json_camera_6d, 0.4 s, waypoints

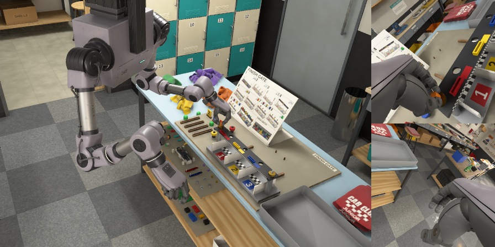R -39 239 1202, -5 82 57, 87 32 -39, 43, tips 15 18 124, 23 76 125, 5 76 125, -11 40 65, -27 38 59. L 180 -4 1829, -4 86 51, -100 -4 -1, 7, tips 15 -34 124, 21 -55 125, 5 -57 124, -12 -43 56, -28 -40 51. Base. Camera 1203, 4 -82 -57
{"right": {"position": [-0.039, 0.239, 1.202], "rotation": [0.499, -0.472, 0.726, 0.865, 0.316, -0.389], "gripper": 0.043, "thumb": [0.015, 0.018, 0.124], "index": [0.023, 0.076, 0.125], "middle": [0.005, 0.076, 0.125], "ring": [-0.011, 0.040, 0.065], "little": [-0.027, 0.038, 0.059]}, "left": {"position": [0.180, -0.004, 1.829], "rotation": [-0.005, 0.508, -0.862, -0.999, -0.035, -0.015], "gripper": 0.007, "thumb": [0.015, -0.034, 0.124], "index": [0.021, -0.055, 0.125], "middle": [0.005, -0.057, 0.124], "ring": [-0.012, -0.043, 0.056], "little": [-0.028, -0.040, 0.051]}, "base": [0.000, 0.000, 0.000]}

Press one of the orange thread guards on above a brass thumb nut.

{"right": {"position": [-0.039, 0.239, 1.201], "rotation": [0.499, -0.472, 0.726, 0.865, 0.316, -0.389], "gripper": 0.042, "thumb": [0.015, 0.018, 0.124], "index": [0.023, 0.076, 0.125], "middle": [0.005, 0.076, 0.125], "ring": [-0.012, 0.040, 0.065], "little": [-0.027, 0.038, 0.059]}, "left": {"position": [0.179, -0.006, 1.828], "rotation": [-0.005, 0.509, -0.861, -0.999, -0.040, -0.018], "gripper": 0.000, "thumb": [0.019, -0.066, 0.109], "index": [0.020, -0.039, 0.118], "middle": [0.005, -0.046, 0.118], "ring": [-0.012, -0.043, 0.056], "little": [-0.027, -0.040, 0.051]}, "base": [0.000, 0.000, 0.000]}
